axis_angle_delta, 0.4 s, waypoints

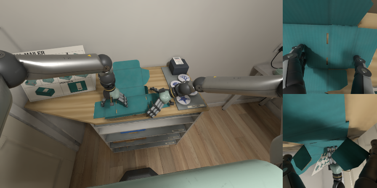R 539 -119 36, 16 80 -58, -98 22 3, 126, tips 0 -103 125, 23 101 129, 0 102 128, -23 101 130. L 563 99 18, 0 1 -100, 0 100 1, 126, tips 0 76 145, 23 -74 146, 0 -74 146, -23 -75 147. Base. Head -8 50. Camera 130 -12 610, 64 -9 -77, -14 -99 0

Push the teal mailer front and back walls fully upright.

right position: 4.2 0.3 -0.4; rotation: 0.22 0.89 0.41 3.5; thumb: 0.0 0.0 0.0; index: 0.0 0.0 0.0; middle: 0.0 0.0 0.0; ring: 0.0 0.1 -0.1
left position: -0.3 0.1 -0.7; rotation: 0.97 0.05 -0.25 2.2; thumb: 0.0 0.0 0.0; index: 0.0 0.8 0.3; middle: 0.0 0.2 0.0; ring: 0.0 0.2 0.0
base: 0.0 0.0 0.0
head: 0.1 0.0
